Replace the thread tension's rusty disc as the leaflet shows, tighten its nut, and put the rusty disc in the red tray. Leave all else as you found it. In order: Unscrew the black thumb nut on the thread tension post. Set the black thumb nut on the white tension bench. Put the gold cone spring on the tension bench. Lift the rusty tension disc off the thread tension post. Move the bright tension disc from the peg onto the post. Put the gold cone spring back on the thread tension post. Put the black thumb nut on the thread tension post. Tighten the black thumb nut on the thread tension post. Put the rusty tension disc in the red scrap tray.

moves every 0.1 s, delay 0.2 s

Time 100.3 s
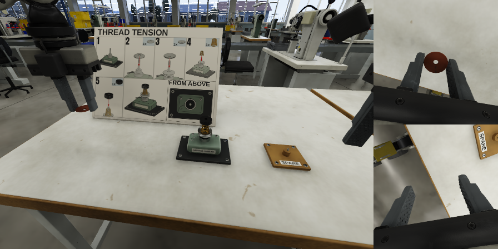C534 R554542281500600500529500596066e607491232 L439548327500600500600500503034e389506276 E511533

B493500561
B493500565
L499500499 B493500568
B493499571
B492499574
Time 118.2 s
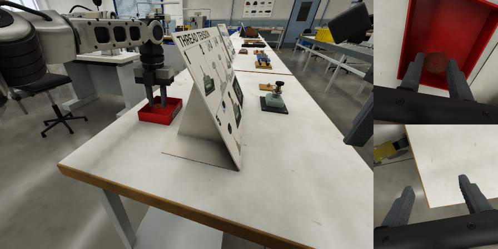C534 R554542281500600500529500596066e607491232 L473569367500600500598500478034e433514307 E511533

L500511500500500500510
L501505500500500500509
hold
L500500500
hold
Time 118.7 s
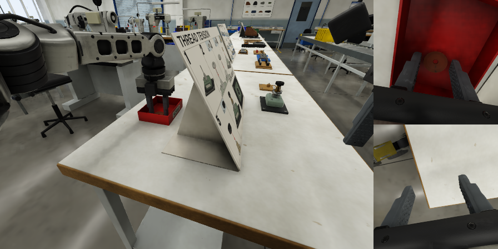C534 R554542281500600500529500596066e607491232 L473574367500600500598500478043e432516307 E511533

hold
L499491500
L499480500
L500468500e507486496
L499461497500500500523e506482494
L496461486e493480490
L493467475e480479486
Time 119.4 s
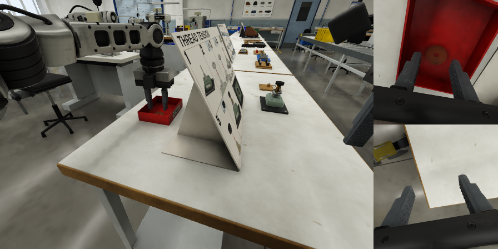C534 R554542281500600500529500596066e607491232 L473563367500600500598500478043e434510305 E511533

L491477465e470480482
L491486460e466484481
L491492464e471490484
L493494473e480494488
L497497485
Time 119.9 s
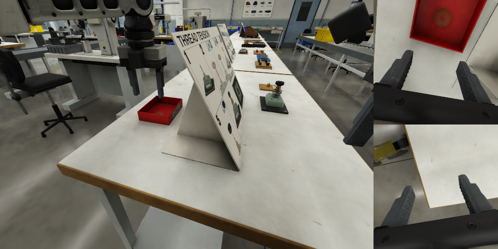C534 R554542281500600500529500596066e607491232 L469550350500600501598500478066e419501296 E511533

hold
hold
hold
hold
hold
